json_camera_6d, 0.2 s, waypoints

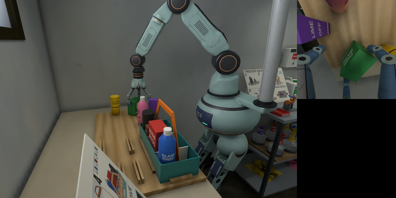R -58 16 1018, 1 94 33, -89 -15 44, 116, tips 0 -66 147, 57 33 147, -57 33 147. Base. Camera 455, 0 -94 -33
{"arm": {"position": [-0.058, 0.016, 1.018], "rotation": [-0.461, 0.299, -0.836, -0.888, -0.146, 0.437], "gripper": 0.116, "thumb": [0.000, -0.066, 0.147], "index": [0.057, 0.033, 0.147], "middle": [-0.057, 0.033, 0.147]}, "base": [0.000, 0.000, 0.000]}

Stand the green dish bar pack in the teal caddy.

{"arm": {"position": [-0.058, 0.016, 1.018], "rotation": [-0.461, 0.298, -0.836, -0.887, -0.147, 0.437], "gripper": 0.116, "thumb": [0.000, -0.066, 0.147], "index": [0.057, 0.033, 0.147], "middle": [-0.057, 0.034, 0.147]}, "base": [0.000, 0.000, 0.000]}
